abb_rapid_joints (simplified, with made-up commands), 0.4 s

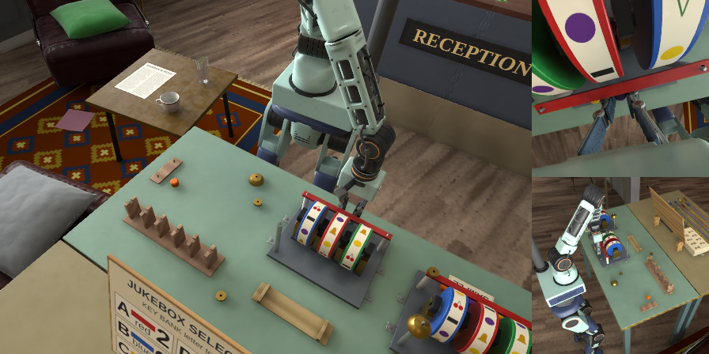R joints -7 40 39 124 -48 32 87, 324 255 52, -1 0 -100, -8 -100 0, 23. Torso joints 424. Base. Camera 941 279 855, -59 -27 -76, -46 88 5
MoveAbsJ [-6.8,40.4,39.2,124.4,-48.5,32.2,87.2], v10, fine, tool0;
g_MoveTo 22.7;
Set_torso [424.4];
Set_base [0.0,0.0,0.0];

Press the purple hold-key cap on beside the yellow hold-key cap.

MoveAbsJ [-7.6,41.4,38.0,124.2,-49.2,31.4,87.9], v30, fine, tool0;
g_MoveTo 0.5;
Set_base [0.1,0.1,0.0];
